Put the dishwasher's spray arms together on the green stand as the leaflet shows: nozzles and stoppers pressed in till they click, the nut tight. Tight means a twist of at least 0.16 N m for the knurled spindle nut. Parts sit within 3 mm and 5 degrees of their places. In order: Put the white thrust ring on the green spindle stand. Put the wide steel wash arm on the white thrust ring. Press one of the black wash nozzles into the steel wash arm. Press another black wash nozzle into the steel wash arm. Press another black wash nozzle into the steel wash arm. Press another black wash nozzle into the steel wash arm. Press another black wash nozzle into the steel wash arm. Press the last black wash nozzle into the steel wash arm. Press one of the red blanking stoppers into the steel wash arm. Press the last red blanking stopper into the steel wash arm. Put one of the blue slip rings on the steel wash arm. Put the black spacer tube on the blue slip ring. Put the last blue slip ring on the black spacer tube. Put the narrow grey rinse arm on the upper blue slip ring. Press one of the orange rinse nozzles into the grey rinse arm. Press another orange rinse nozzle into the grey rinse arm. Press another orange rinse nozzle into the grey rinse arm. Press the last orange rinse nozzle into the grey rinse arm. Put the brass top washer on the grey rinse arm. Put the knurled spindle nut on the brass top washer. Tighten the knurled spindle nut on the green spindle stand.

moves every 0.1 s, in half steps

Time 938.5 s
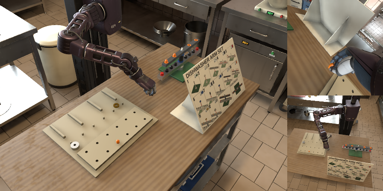C543 R510702478508599509591496459005t513531604i520550605m505546604r492534548l482534543e421644494

R583478587
R583480587
R583478587
R580478587
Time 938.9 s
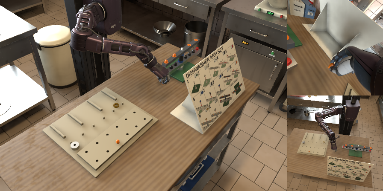C543 R527698495509599510592496460005t513531604i520550605m505546604r491535547l482535543e436640494

R577478588t501514495i498489496m500496498r500501500
R576480589t501513495e588478524
R575478591t500512495m500497498e587476530
R573478594i498490496e589480537
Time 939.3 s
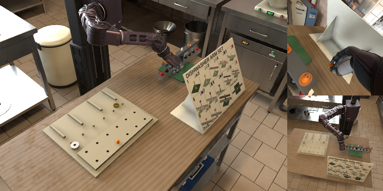C543 R543694512509599510592496460005t513531604i520550605m505546604r491536547l482535543e454636499

R569478596e586484542
R566478600t501512496e584482548
R564476600
R561476600
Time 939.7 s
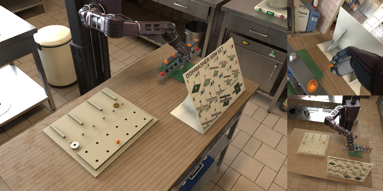C543 R557689531508599510592496460005t512530604i521550605m505546604r491536547l482535543e471633508

R558478604
R556478604e571488569
R553478605e568486576
R550478608e563490580
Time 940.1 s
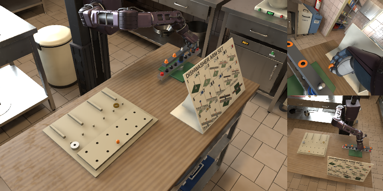C543 R568685552508599510592496460005t512530604i521550605m505546604r491536547l482535543e486630522

R548478608e560496585
R546478607e555498589
R544480606e551516586
R538490594t502513496e545536574
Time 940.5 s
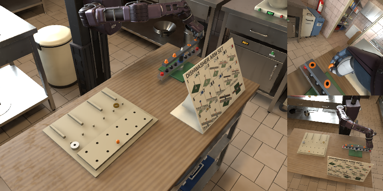C543 R578681573508599510592496460005t512530604i521550605m505546604r491536547l482535543e497631539

R529506573t503515494i497489496m500496498e536542560
R515522541t503517493i497488495m500495497e522546531
R504528515t503518493e513540509
R499520502t502512496i498490496m500497499e504528495
